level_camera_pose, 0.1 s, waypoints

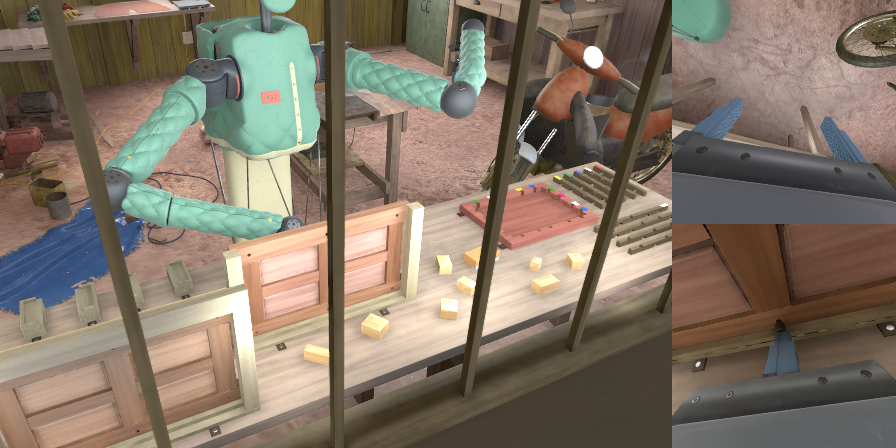R -56 1003 1214, 37 51 -77, -90 0 -43, 0. L 517 755 2232, 0 100 0, 86 0 51, 110. Base. Camera 1038, 0 54 84, 100 0 0
R486751554537551423410500457000 L629689808500600500586500551110 B500500500

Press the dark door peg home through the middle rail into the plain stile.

R488751549538550422410500457000
